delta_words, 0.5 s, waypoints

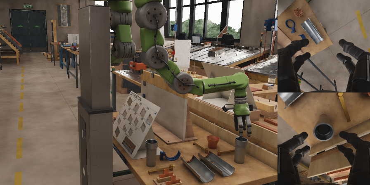R 528 479 1264, 15 99 -3, 13 1 99, 70, tips 18 -43 147, 18 43 147, -18 43 147, -18 -43 146. L -303 301 1860, 0 100 0, -98 0 21, 66, tips 19 41 146, 18 -41 146, -18 -40 147, -18 41 147. Base. Camera 647, 0 22 97, 100 -2 0

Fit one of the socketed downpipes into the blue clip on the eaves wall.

R left 1 down 44 tipaway 0 open 1t500500500i500500499m500500499r500499500 L right 0 close 1t500500500i500499500m500500500r500500500
